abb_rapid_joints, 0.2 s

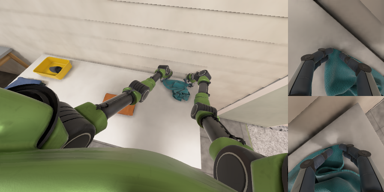R joints 10 38 49 39 -65 96, 755 -286 820, 20 -9 -98, -51 -86 -3, 20, tips 0 -16 146, 12 15 147, -12 26 147. L joints -22 49 29 23 -39 127, 754 -49 821, 20 10 -97, 54 -84 3, 20, tips 0 16 146, 12 -16 147, -12 -27 147. Torso joints 623. Base. Camera 97 14 1611, 47 11 -88, 22 -97 0
T_ROB_R: MoveAbsJ [10.1,38.3,48.6,38.6,-64.6,95.8], vmax, fine, tool0;
T_ROB_R: g_MoveTo 20.1;
T_ROB_R: Set_thumb [0.0,-16.5,145.5];
T_ROB_R: Set_index [11.5,15.5,146.8];
T_ROB_R: Set_middle [-11.5,25.9,146.6];
T_ROB_L: MoveAbsJ [-21.5,48.6,29.3,23.3,-39.0,126.7], vmax, fine, tool0;
T_ROB_L: g_MoveTo 20.2;
T_ROB_L: Set_thumb [0.0,16.0,145.8];
T_ROB_L: Set_index [11.5,-15.6,146.8];
T_ROB_L: Set_middle [-11.5,-27.0,146.7];
Set_torso [623.1];
Set_base [0.0,0.0,0.0];

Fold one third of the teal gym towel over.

T_ROB_R: MoveAbsJ [10.0,38.3,47.9,39.0,-64.0,95.5], vmax, fine, tool0;
T_ROB_R: g_MoveTo 11.0;
T_ROB_R: Set_thumb [0.0,-11.5,145.5];
T_ROB_R: Set_index [11.5,10.5,146.8];
T_ROB_R: Set_middle [-11.5,21.6,146.7];
T_ROB_L: MoveAbsJ [-21.7,49.0,27.8,24.1,-37.8,126.2], vmax, fine, tool0;
T_ROB_L: g_MoveTo 10.4;
T_ROB_L: Set_thumb [0.0,10.0,145.8];
T_ROB_L: Set_index [11.5,-10.6,146.8];
T_ROB_L: Set_middle [-11.5,-22.0,146.7];
